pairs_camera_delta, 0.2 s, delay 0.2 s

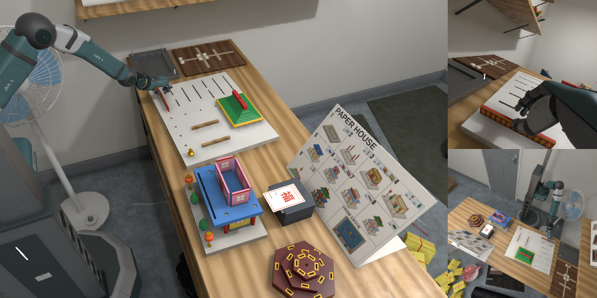R -277 -256 1441, -5 33 94, 92 -35 18, 15, tips 15 32 125, 24 61 126, 6 62 125. Base. Camera 928, 1 -70 -72

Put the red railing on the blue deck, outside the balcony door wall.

position x=-2 y=+15 z=+13 grip=-1 thumb thumb_x=+0 thumb_y=+0 thumb_z=+0 index index_x=+0 index_y=+0 index_z=+0 | base forward=+0 left=+0 turn_left=+0.0
